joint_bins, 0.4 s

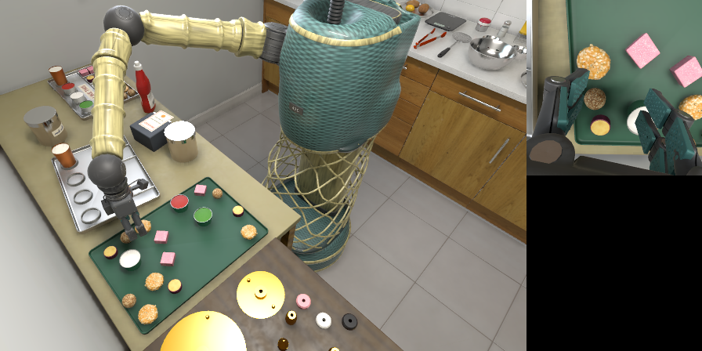R joints 108 30 58 89 108 67 -112, 828 -110 95, 1 4 -100, 28 96 4, 69. Torso joints 609. Base. Camera 978 536 938, -50 -44 -74, -68 73 2

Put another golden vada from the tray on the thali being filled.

119 95 135 98 134 134 136 156 128 128 128 128
